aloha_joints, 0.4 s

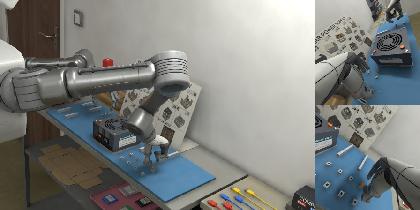R joints 95 64 -121 116 -144 44 -75, 560 -271 58, 0 1 -100, 100 -1 0, 11, tips 16 31 122, 18 70 124, 7 47 80, -11 43 71. L joints 42 49 -43 112 61 -65 8, 635 163 107, 0 1 -100, -63 78 0, 62, tips 12 -12 134, 25 -90 135, 6 -90 135, -11 -90 131. Torso joints 781. Base. Camera -435 -1270 922, 64 65 -41, 74 -67 9
[0.726, 0.860, -0.750, 1.963, 1.057, -1.138, 0.141, 0.59, 0.012, -0.012, 0.134, 0.025, -0.090, 0.135, 0.006, -0.090, 0.135, -0.011, -0.090, 0.131, 1.654, 1.125, -2.117, 2.033, -2.521, 0.775, -1.316, 0.11, 0.016, 0.031, 0.122, 0.018, 0.070, 0.124, 0.007, 0.047, 0.080, -0.011, 0.043, 0.071, 0.781, 0.000, 0.000, 0.000]

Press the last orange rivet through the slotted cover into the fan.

[0.726, 0.861, -0.750, 1.964, 1.057, -1.139, 0.142, 0.59, 0.012, -0.012, 0.134, 0.025, -0.089, 0.136, 0.006, -0.090, 0.135, -0.011, -0.090, 0.131, 1.637, 1.118, -2.109, 2.028, -2.538, 0.783, -1.305, 0.11, 0.017, 0.031, 0.122, 0.018, 0.070, 0.124, 0.007, 0.047, 0.080, -0.011, 0.043, 0.071, 0.781, 0.000, 0.000, 0.000]
